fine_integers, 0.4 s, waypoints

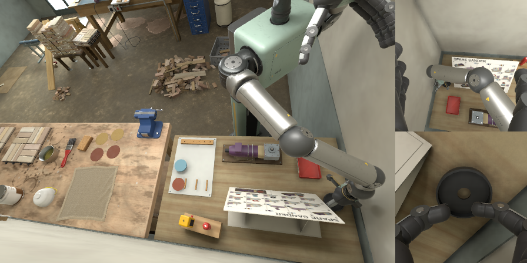R 635 -125 47, 0 1 -100, 1 100 1, 22, tips 0 -21 129, 23 102 129, 0 19 131, -23 92 138. L 386 -189 775, 69 -38 -61, -58 -80 -15, 126, tips 0 76 145, 23 -74 147, 0 -74 147, -23 -74 147. Base. Camera 542 -572 1087, -51 11 -85, 53 82 -21
63515,-12543,4657,-204,-31389,-171,2226,0,-2098,12904,2303,10233,12900,0,1898,13123,-2303,9207,13788,38649,-18923,77457,25371,-9281,13156,12610,0,7573,14487,2303,-7404,14655,0,-7405,14655,-2303,-7405,14655,0,0,0

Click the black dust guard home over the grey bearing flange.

64005,-11908,4563,-666,-31407,-5,12589,0,-7371,14577,2303,7407,14623,0,7339,14660,-2303,7493,14638,38957,-18703,77415,25363,-9267,13149,12610,0,7574,14486,2303,-7404,14655,0,-7405,14655,-2303,-7405,14655,37,40,17
